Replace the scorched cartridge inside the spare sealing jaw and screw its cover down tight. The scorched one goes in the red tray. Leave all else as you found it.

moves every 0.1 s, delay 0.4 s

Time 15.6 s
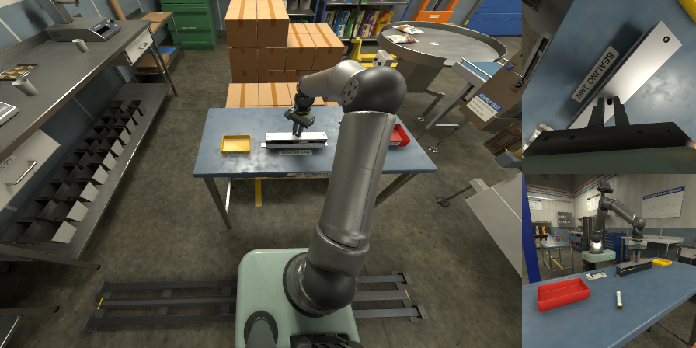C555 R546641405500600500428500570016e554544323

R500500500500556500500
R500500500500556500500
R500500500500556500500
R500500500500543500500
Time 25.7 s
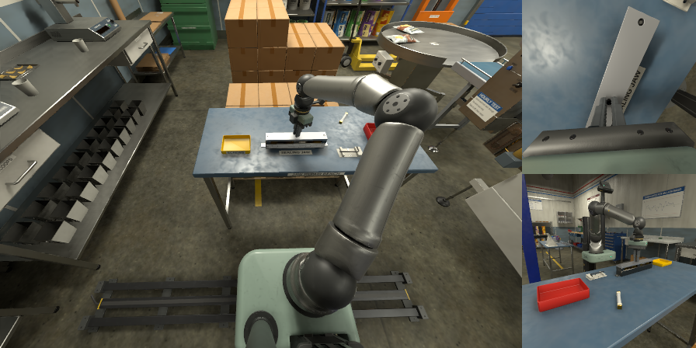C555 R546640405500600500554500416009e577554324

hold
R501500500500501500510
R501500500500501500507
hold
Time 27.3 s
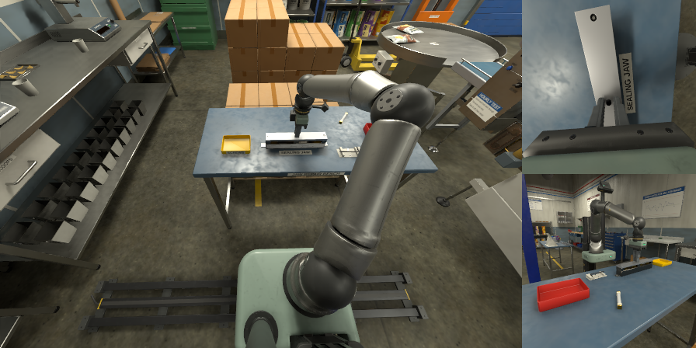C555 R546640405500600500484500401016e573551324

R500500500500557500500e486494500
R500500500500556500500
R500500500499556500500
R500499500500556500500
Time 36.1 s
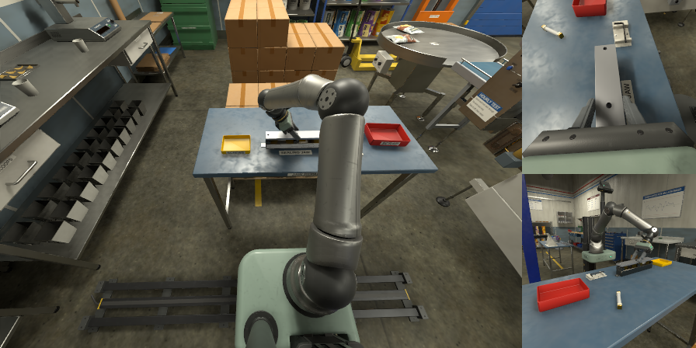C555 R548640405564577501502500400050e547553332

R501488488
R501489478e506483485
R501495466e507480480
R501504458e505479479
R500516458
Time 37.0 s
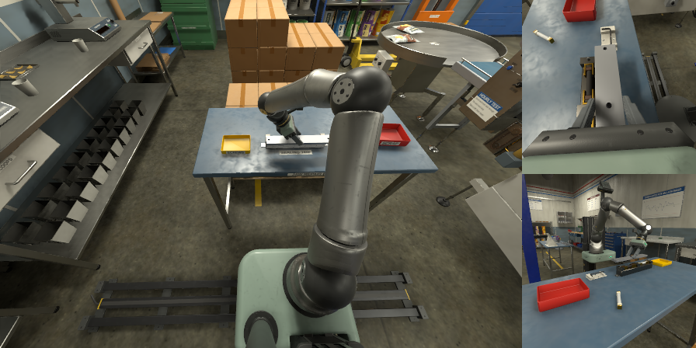C555 R548636390564577502502500400050e550543323

R499517498
R500509499
R500503500
R499500500
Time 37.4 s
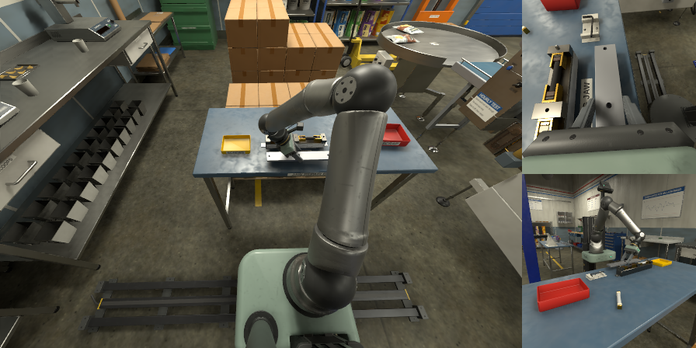C555 R548649378564577501502500400050e549543323

R500500500500500500518
R500500500
hold
hold
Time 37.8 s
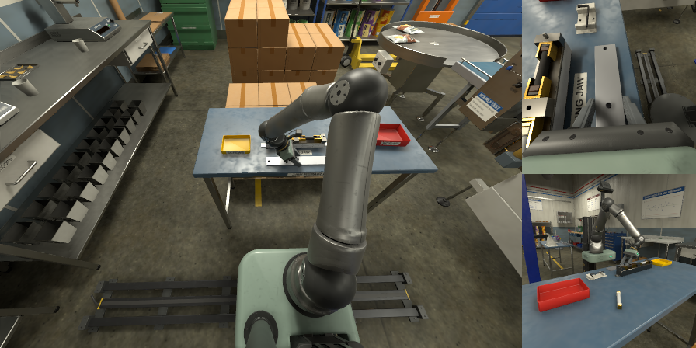C555 R548655378564577501502500400050e549546326

hold
hold
R500493500
R501483502500500500460
R504469506e505488487
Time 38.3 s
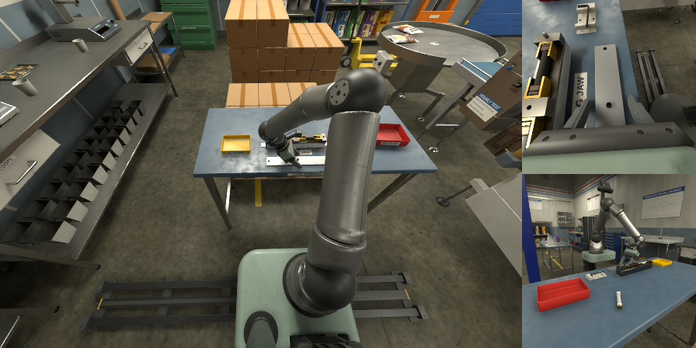C555 R548655378564577501502500400068e549546326

R508460512e507486484
R514464523
R520474534
R525489543
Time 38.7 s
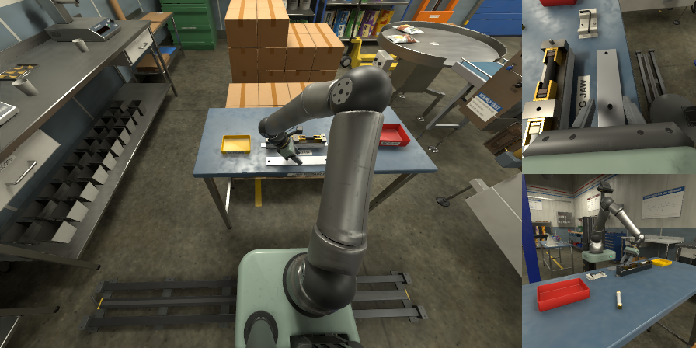C555 R549649378564577501502500400035e549544324

R527500545
R522511537
R516518525
R507520513
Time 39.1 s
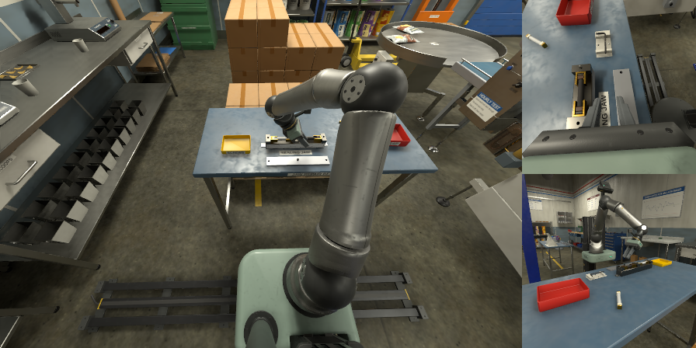C555 R556635390564577501501500400028e552541321

R502519504e503511508
R500513501e503507505
R500508500e501504502
Re500501501
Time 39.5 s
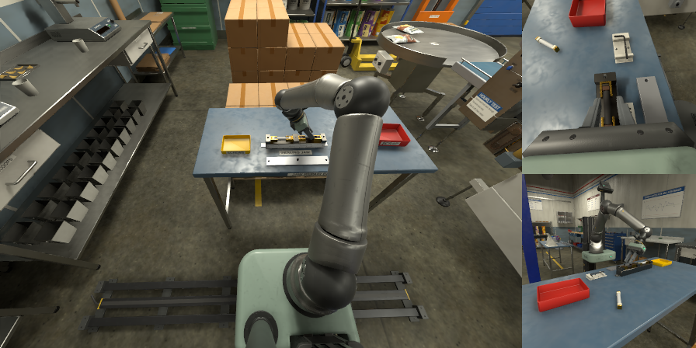C555 R565641404564577500501500400028e555551329

R499500500500500500472
R500500500
hold
hold
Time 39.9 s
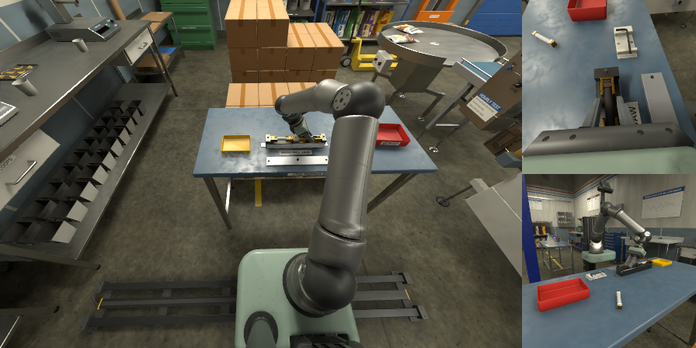C555 R565646405564577501502500400028e556554332

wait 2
R500497500
R500491500
R500482500
R500476500
R500478500
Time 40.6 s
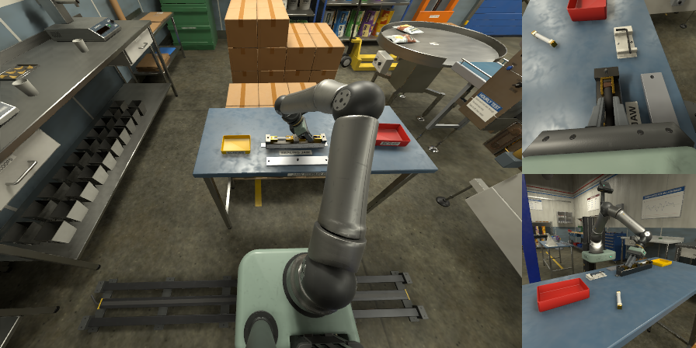C555 R565646405564576501502500400015e556554332

R500484500
R500492500
hold
hold
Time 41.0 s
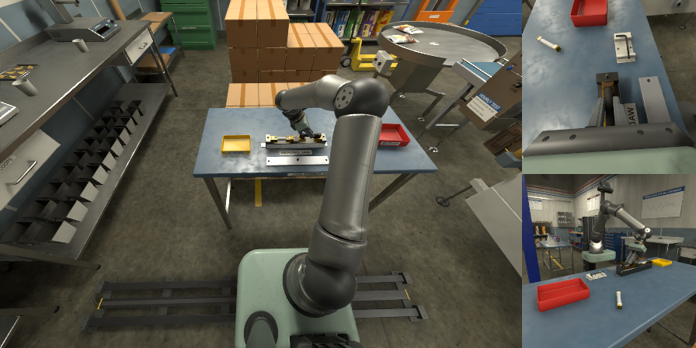C555 R565640405564577501502500400015e555551330

hold
B500497500
B500487500
R501500500 B500472500
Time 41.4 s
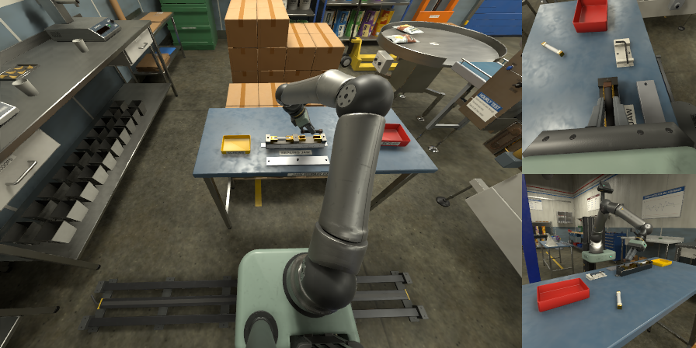C555 R565635405564577501501500400015e555549328

B500459501
B500450501
B500444501
B500442500
B500444500
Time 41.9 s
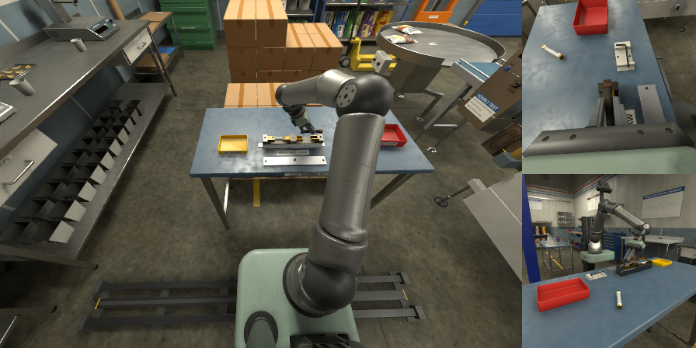C555 R565634405564576501502500400015e557549328

B500449501
B500459501
B500471500
B500485500
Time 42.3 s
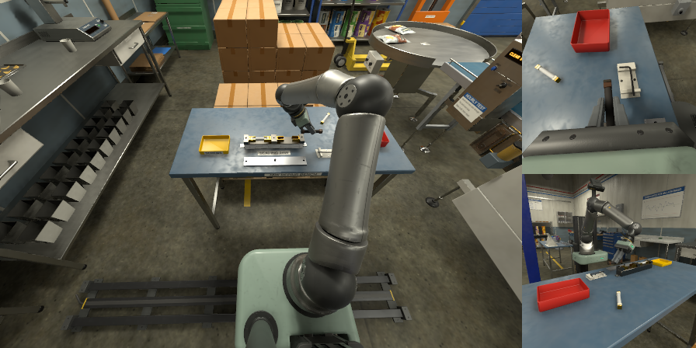C555 R565635405564577501501500400015e555549328

hold
hold
hold
hold
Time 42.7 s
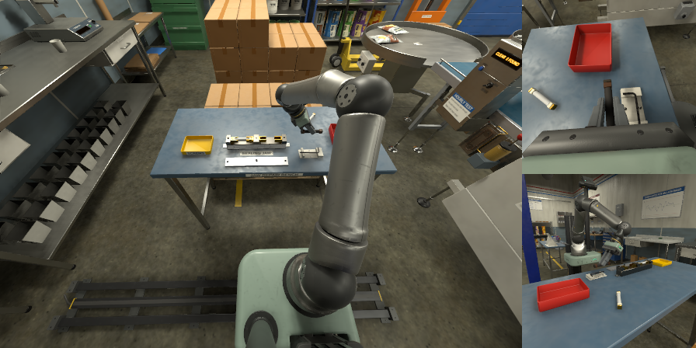C555 R565635405564577501501500400015e556549328

hold
hold
R508500502
R518500504
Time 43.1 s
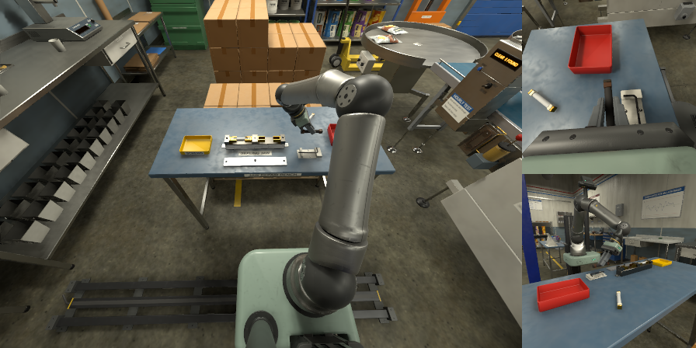C555 R565635405564577501502500400015e555549328

R533500507
R544499511
R552500512
R554502513501501500500e523512502
R556504512501502500500e523516505
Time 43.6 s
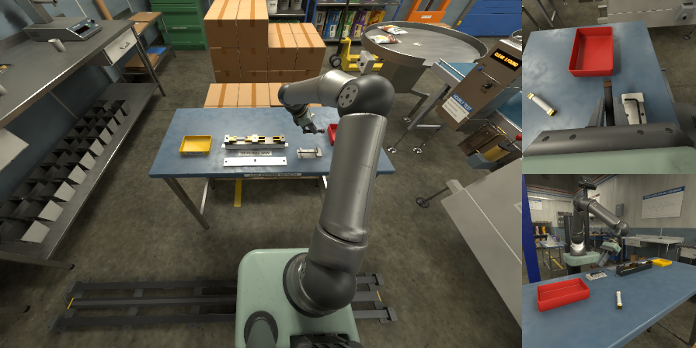C555 R569635406564577501501500400015e556550328

R555506512500503500500e521519507
R552507511500504499500e519522509
R548507510500504499500
R535505508500503500500
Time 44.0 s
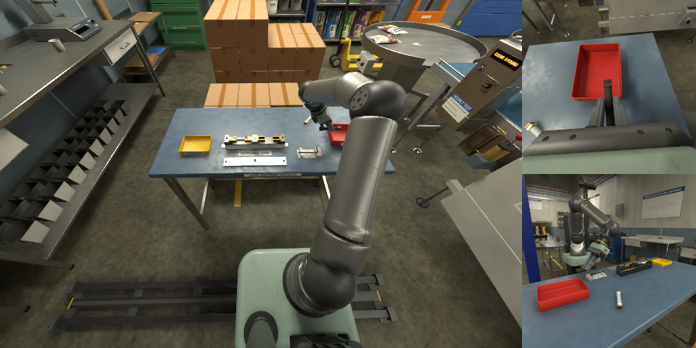C555 R591635411564577500500500400015e565553329

R522503505501502500500
R510501502
hold
hold
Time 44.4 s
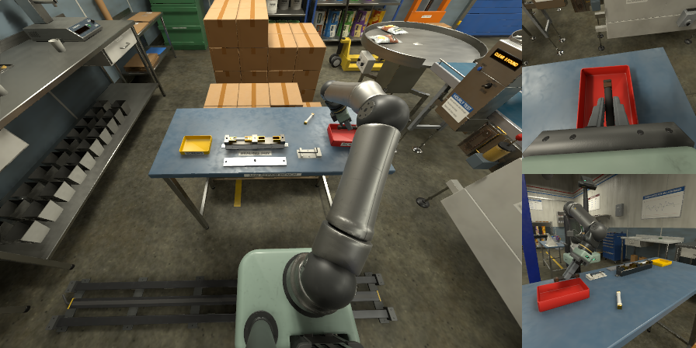C555 R614638415564577496495499400015e574563332

hold
hold
hold
hold
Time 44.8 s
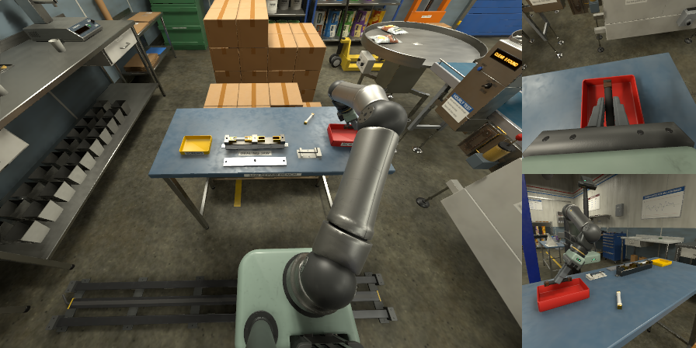C555 R620639417564577496493500400015e576566333

R499500501
hold
R499500500
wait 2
R497504500
R494509499
R492518499
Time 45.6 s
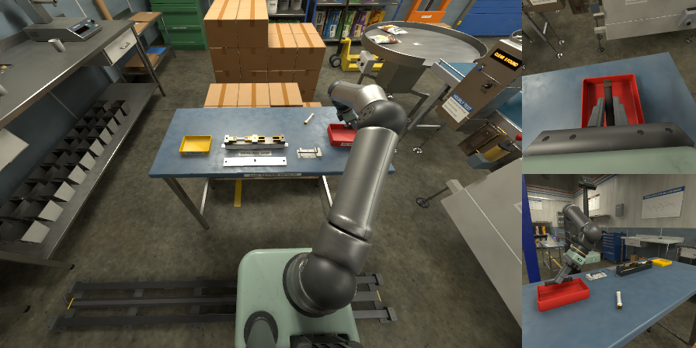C555 R620639417564577496493500400015e575566333

R492525499
R495526500
R499522500
R500515500
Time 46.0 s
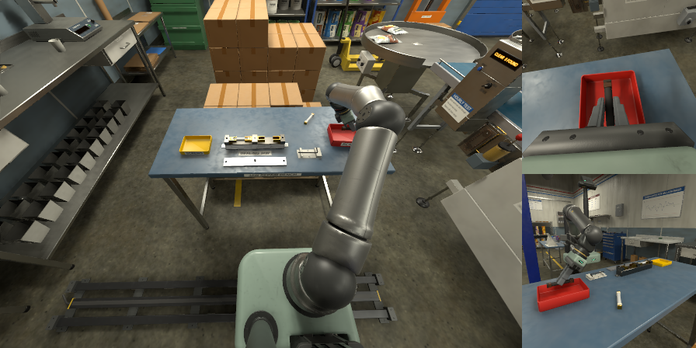C555 R618642417564577496493500400015e575567334

R500507500
hold
R500501500500500500511
hold
